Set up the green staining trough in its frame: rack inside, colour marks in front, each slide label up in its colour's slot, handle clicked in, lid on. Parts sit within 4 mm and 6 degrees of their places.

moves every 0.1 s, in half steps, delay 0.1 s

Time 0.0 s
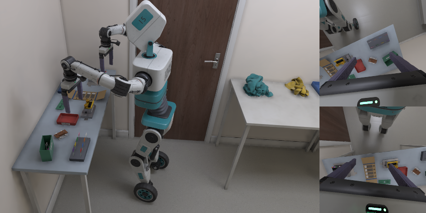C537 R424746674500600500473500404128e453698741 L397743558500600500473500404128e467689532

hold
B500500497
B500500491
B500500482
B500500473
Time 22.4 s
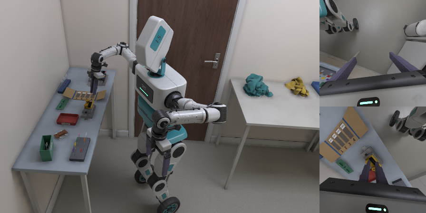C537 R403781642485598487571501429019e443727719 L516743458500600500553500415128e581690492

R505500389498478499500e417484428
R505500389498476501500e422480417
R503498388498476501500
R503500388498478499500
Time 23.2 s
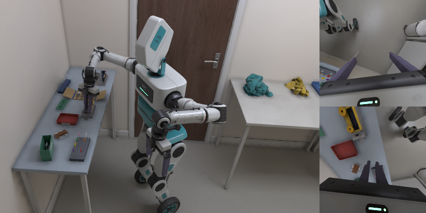C537 R405781592491598482591500458019e410722679 L516743458500600500553500415128e581690492

R504500391498478499500
R502500390498478501500
R503500388498476501500
R503502388498476501500
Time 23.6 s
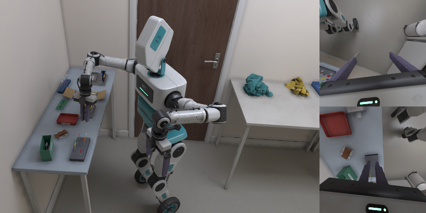C537 R406781567495598481597500475019e405720655 L516743458500600500553500415128e581690492

R504504391498478501500
R504512393498478501500
R501522394498478501500e527506398
R501536409500486500500
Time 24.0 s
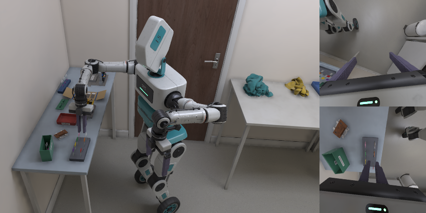C537 R407783543499598480600500493019e408722631 L516743458500600500553500415128e581690492

R499546429
R497548460498500501500
R496538484
R495520496
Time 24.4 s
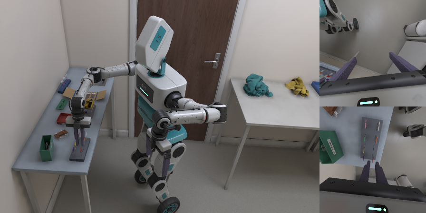C537 R408792527501598480600499499019e414726615 L516743458500600500553500415128e581689492

hold
hold
R499500502
hold
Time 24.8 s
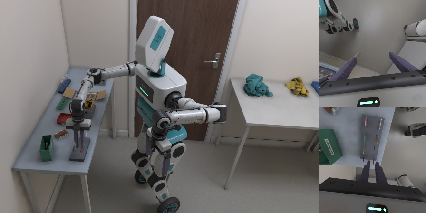C537 R407795526500598479600500499019e414728615 L516743458500600500553500415128e581690492

hold
R500512500
R500522500
R500524500
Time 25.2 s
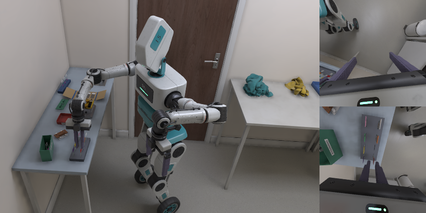C537 R407796526500598479600500499019e414728615 L516743458500600500553500415128e581690492

R500522500
R500514500
hold
hold
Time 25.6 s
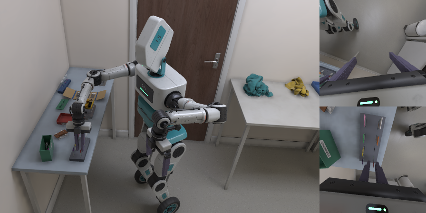C537 R407800527500598479600500499019e414731615 L516743458500600500553500415128e581690492

R500500500500500500481
hold
hold
hold
hold
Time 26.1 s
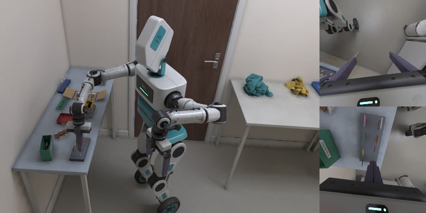C537 R407800527500598479600500499000e414731615 L516743458500600500553500415128e581690492

hold
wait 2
R500480500
R500460500
R500436500500508500500
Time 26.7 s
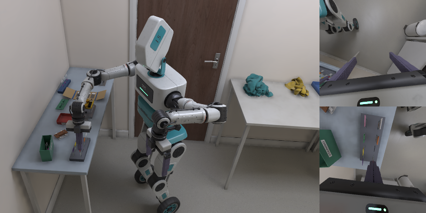C537 R407797526500598479600500499000e414730615 L516743458500600500553500415128e581690492

R499422502500514500500e500454500
R499416504500516500500e501448502
R499422512500516500500
R500436537500516500500
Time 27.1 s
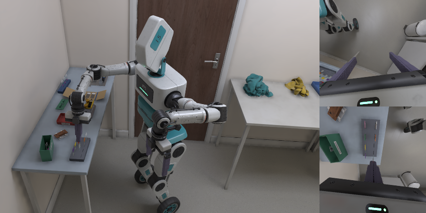C537 R407780527498598479599500489000e414721616 L516743458500600500553500415128e581689491

R498454566502518501500
R495470590500518500500
R495482605501520498500
R495490611501520498500e479488604
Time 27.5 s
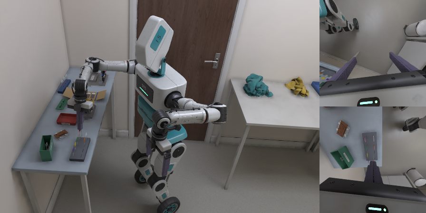C537 R406771543494598479597501475000e410715629 L516743458500600500553500415128e581689491

R497496612502520499500
R497500612502522499500
R497502612502522499500
R497502613502520499500
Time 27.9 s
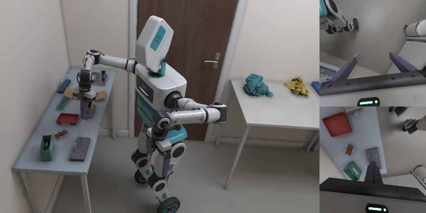C537 R405769568491598480591501459000e406714652 L516743458500600500553500415128e582690491

R497502613501520498500
R497502612501522498500
R497502612502522499500e533504601
R495502613502520499500
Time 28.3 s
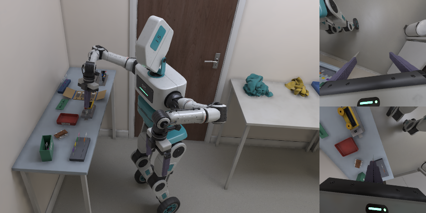C537 R405769593488598482583500445000e409717676 L516743458500600500553500415128e581690491

R497502613502520499500
R497502612502522499500
R495500611502522499500
R495500611502522501500
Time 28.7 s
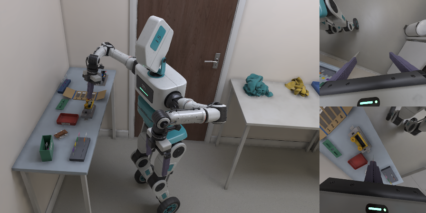C537 R404770618486598485573500432000e421720698 L516743458500600500553500415128e581690492

R497500612502520501500
R497500612501520498500
R497502613501522498500
R495500611502522501500
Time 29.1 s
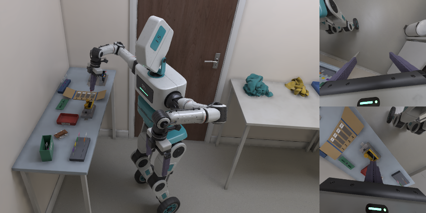C537 R403770643484598487561499421000e439726716 L516743458500600500553500415128e581690492

R497500612502522501500e583528536
R497500612502522499500e579532531
R497500612502520499500e574528523
R495500611502520501500e570516516
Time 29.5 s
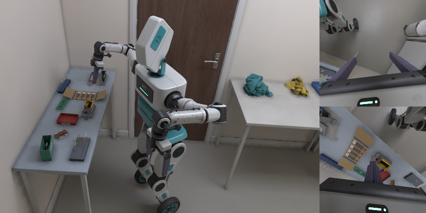C537 R402770668482598490547500412000e458732726 L516743458500600500553500415128e581690492

R495500611502522501500e569500513
R497502612502522501500e568486511
R497500612502522501500e562480507
R497498612502522501500e549490504
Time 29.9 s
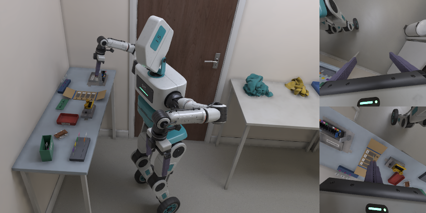C537 R401770693480598493532500405000e475733729 L516743458500600500553500415128e582690491

R497500612502522501500e533498501
R495500611502522501500e525502501
R497500612502520501500e515496500
R497500612502520501500e508494500
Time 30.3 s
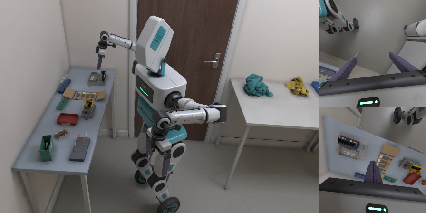C537 R401770718480598496516500401000e483732730 L516743458500600500553500415128e582690492

R497502612502522501500e500498500
R496514601502520501500
R496528586502516501500
R498544560
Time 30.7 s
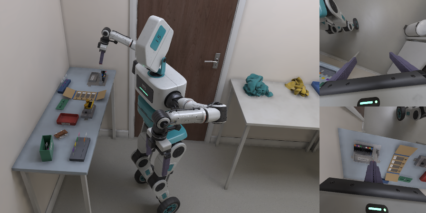C537 R400772741479598499501500400000e484731730 L516743458500600500553500415128e582689491

R498558530
R499562510
R498554501
R498536499
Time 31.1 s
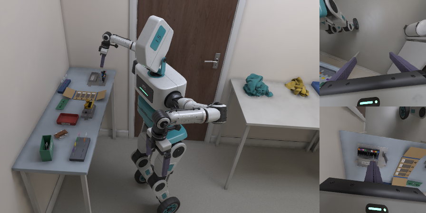C537 R400784748479598500499500400000e485733730 L516743458500600500553500415128e582689491

R500520500
R501508498
hold
R500500500
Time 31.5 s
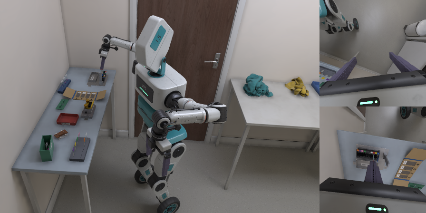C537 R400788747479598501499501400000e486734729 L516743458500600500553500415128e582689491

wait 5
R498500499
hold
hold
hold
R500504500
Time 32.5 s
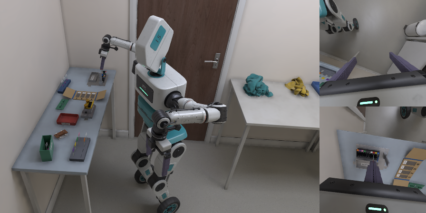C537 R400788747479598501499501400000e486734729 L516743458500600500553500415128e582689491

R500510500
R500516500
R500522500
R500534500
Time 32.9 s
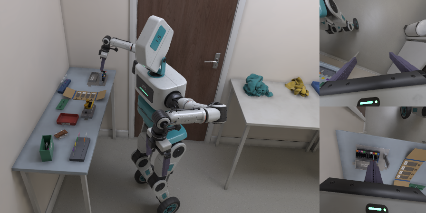C537 R400791747479598501499501400000e486734729 L516743458500600500553500415128e582689491

R500542500e505518497
R500536500
R500526500500502500510
R500512500502502501509
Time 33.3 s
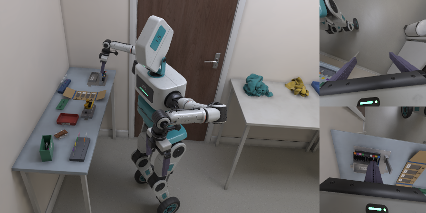C537 R400799747479598501499501400000e487737729 L516743458500600500553500415128e582689491

R500504500
hold
hold
hold
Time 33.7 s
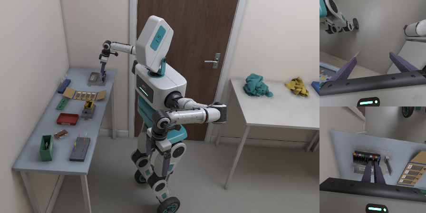C537 R400800747479598502498501400008e487738729 L516743458500600500553500415128e582689491

hold
hold
R500480500500498500500
R501460498500496500511
R499444489498490499500
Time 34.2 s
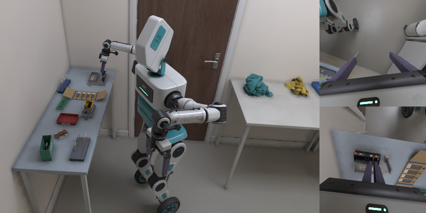C537 R400798747479598502499501400008e487737729 L516743458500600500553500415128e582689491

R498436479500484500500
R499454458500482500500
R499476437500482500500e500502500
R497492416500480500500e504508499
